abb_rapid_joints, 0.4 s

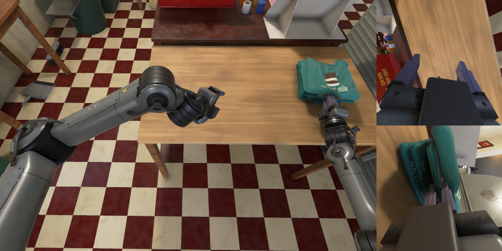R joints 29 39 -27 52 10 7 -41, 737 -554 849, 99 -15 -8, 7 -1 100, 13. L joints 69 20 -66 101 -68 -42 23, 574 -48 977, 58 -39 -71, -59 39 -70, 79. Torso joints 357. Base. Head 5 62. Camera 224 6 1471, 47 4 -88, 8 -100 0
T_ROB_R: MoveAbsJ [29.0,39.4,-27.3,51.9,10.0,6.6,-40.8], vmax, fine, tool0;
T_ROB_R: g_MoveTo 12.9;
T_ROB_L: MoveAbsJ [69.3,20.5,-65.6,100.6,-67.7,-42.3,23.1], vmax, fine, tool0;
T_ROB_L: g_MoveTo 79.4;
Set_torso [356.8];
Set_base [0.0,0.0,0.0];
Set_head [4.9,61.9];

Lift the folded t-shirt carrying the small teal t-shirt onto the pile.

T_ROB_R: MoveAbsJ [29.0,39.3,-27.3,51.8,9.8,6.3,-40.6], vmax, fine, tool0;
T_ROB_R: g_MoveTo 27.9;
